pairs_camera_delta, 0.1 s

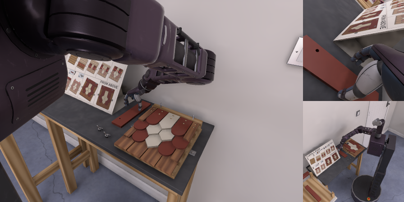R -88 25 813, -6 87 50, -84 -31 44, 63, tips 12 1 104, 20 77 105, 5 76 105, -8 34 55, -18 32 50. Base. Camera 475, 6 -86 -50

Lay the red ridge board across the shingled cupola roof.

position x=-1 y=+14 z=+8 rotation rx=-0.1 ry=+0.0 rz=+0.1 grip=+1 thumb thumb_x=+0 thumb_y=+0 thumb_z=+0 index index_x=+0 index_y=+0 index_z=+0 middle middle_x=+0 middle_y=+0 middle_z=+0 ring ring_x=+0 ring_y=+0 ring_z=+0 little little_x=+0 little_y=+0 little_z=-1 | base forward=+0 left=+0 turn_left=+0.0
